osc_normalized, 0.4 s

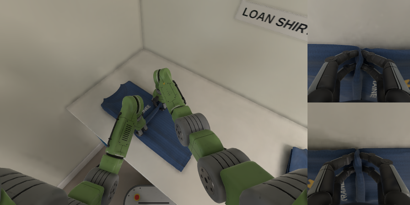R 605 -41 15, 0 0 -100, -63 -78 0, 5, tips 18 -12 143, 18 9 142, -18 11 142, -18 -10 142. L 444 87 15, 0 0 -100, 63 78 0, 2, tips 18 11 143, 18 -7 141, -18 -9 142, -18 9 141. Base. Head 0 56. Camera 105 0 784, 56 0 -83, 0 -100 0

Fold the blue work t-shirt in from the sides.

[0.001, 0.000, 0.000, 0.000, 0.000, 0.000, 1.00, 0.000, -0.084, 0.056, 0.000, 0.129, 0.087, 0.000, 0.132, 0.089, 0.000, -0.128, 0.090, 0.000, 0.000, 0.000, 0.000, 0.000, 0.000, 1.00, 0.000, 0.069, 0.050, 0.000, -0.112, 0.085, 0.000, -0.104, 0.077, 0.000, 0.106, 0.080, 0.000, 0.000, 0.000, 0.000, 0.000]
